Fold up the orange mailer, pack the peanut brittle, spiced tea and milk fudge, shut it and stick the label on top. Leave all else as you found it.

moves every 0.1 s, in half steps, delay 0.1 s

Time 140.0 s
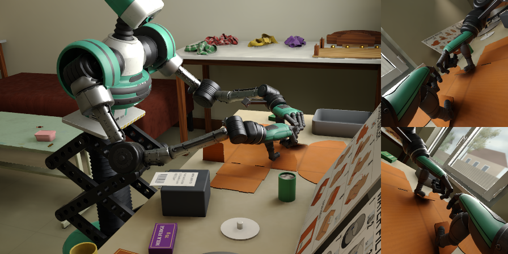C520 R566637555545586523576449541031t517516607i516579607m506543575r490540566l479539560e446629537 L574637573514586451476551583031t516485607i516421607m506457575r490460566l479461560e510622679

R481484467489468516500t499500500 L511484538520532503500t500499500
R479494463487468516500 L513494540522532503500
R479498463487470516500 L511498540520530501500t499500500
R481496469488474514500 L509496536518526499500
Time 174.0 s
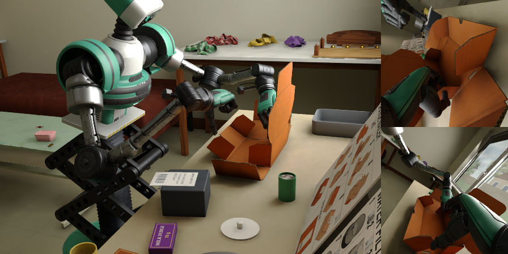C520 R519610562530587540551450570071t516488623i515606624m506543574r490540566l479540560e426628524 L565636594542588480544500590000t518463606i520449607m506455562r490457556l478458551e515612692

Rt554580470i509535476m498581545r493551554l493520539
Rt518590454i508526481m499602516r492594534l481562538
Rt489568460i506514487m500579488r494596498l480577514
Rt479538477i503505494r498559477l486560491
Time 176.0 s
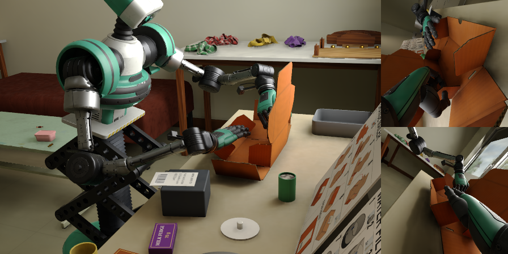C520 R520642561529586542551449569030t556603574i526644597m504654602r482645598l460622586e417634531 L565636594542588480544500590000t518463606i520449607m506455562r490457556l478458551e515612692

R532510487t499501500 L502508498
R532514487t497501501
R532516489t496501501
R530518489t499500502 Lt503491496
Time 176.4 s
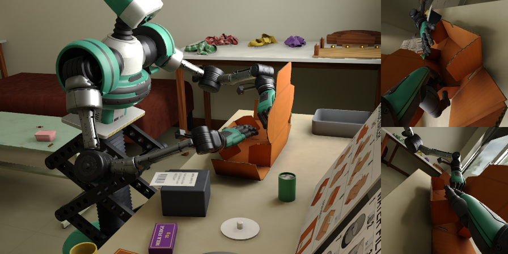C520 R527641559527587542552450569029t557604573i526644597m504654602r482645598l460622586e425633530 L565636594542588480544500590000t518463606i520449607m506455562r490457556l478458551e515612692

R530520489
R530522491500500502500t499499502
R528524493t498500502
R526524493502498502500t500499502
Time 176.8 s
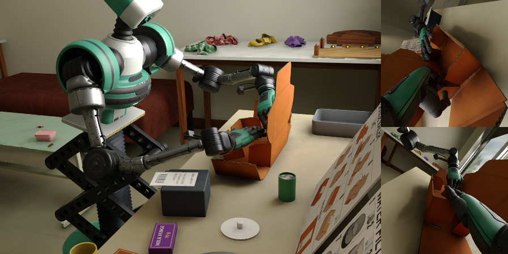C520 R532642557526587542553451569029t555605574i526644597m504654602r482645598l460622586e430631530 L565636594542588480544500590000t518463606i520450607m506455562r490457556l478458551e515612692

R520524493502496504500
R514522496502492504500t501499501
R506516500504490504500t501499501
R498512502504492506500
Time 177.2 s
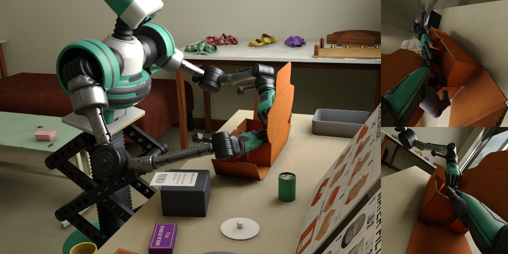C520 R536644556521587544552452570029t553605575i526644597m504654602r482645598l461622586e436630531 L565636594542588480544500590000t518463606i520450607m506455562r490457556l478458551e515612692

R494512502504494508500t502499501
R492512502504492508500
R492512504504494506500t502499500l499500500
Rt502499500
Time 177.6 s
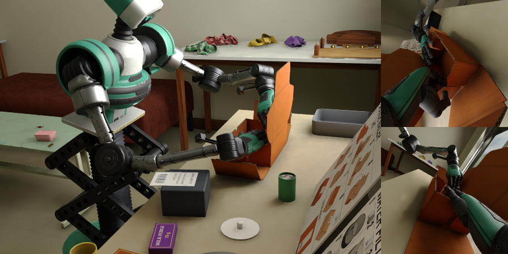C520 R535644556515587548550452572030t555604575i526644597m504654602r482645598l461623585e439628530 L565636594542589480544500590000t518463606i520450607m506455562r490457556l478458551e515612692

hold
hold
hold
R498516500 Lt501495498i500505497
Rt503498500 Lt500500501i500501500
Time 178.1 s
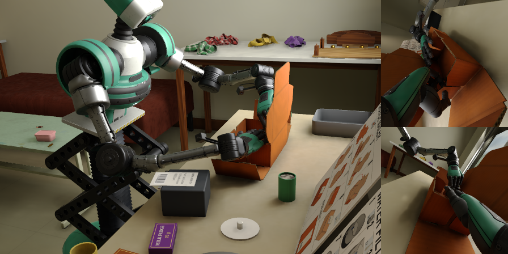C520 R535644557513586549550452572030t555604574i526644597m504654602r482645598l460623585e439628530 L565636594542589480544500590000t518463606i520450607m506455562r490457556l478458551e515612692

Lt500501500i500499500
Lt500502500i500498500
Rt503499501l501500501 Lt500503500i500497500
Rt502499501 Lt500503500i500497500
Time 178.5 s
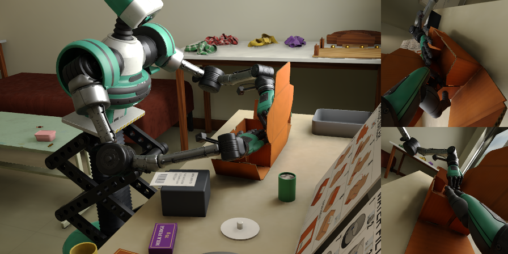C520 R535644557513586549550452572030t555604574i526644597m504654602r482645598l460623585e440628530 L565637594542589480544500590000t518465606i520448607m506455562r490457556l478458551e515612692

Rt500499501 Lt500509500i500488500m500500502r500500503l500501503
Rt501499501l500498502 Lt499512501i498485500m500502508r500501504
Rt501499501l500497503 Lt499509501m500503510r500502507l501502506
Lt499502500m500501513l500501504
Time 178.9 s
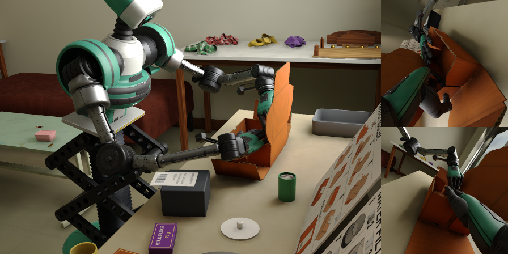C520 R535644557514586548550452572030t555604574i526644597m504654602r482645598l461623585e439628530 L565637594542589480544500590012t518473606i519438607m506455563r490458558l478459553e515612692

Rl500500499 Li499498500r500499504l500500503
Lm500499510r500500502l500500502
Rt501499502l499502497 Lm500498510r500500502
Rl500500499 Lm499498511r500501502
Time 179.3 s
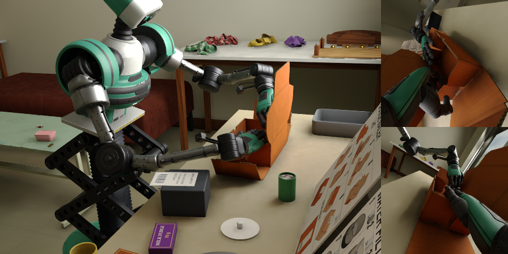C520 R535644557513586549550452572029t555604574i526644597m504654602r482645598l460622586e440628530 L564635594542588479544500590016t517475606i517432607m507457570r490458564l478460557e515612692

Rt502499501 L508504500m499497511l501500501
Rt503498501l500500501 L510486502m499498511
Rl500501500 L510460500
Rt504498500l500500501 L506426498m500500505l500501501
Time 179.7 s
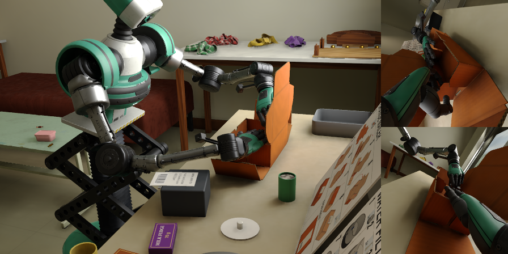C520 R535644557513586549550452572030t555604575i526644597m504654602r482645598l460623584e439628530 L565633594542588480544500590017t517475606i517431607m506455582r490459566l479460559e516610691

Rt502499500l500500501 L500404500m500502498
L500398502500500502500m500501492
L506410512498500506500m500501491
Rl500498502 L513430526496500514500m500499495
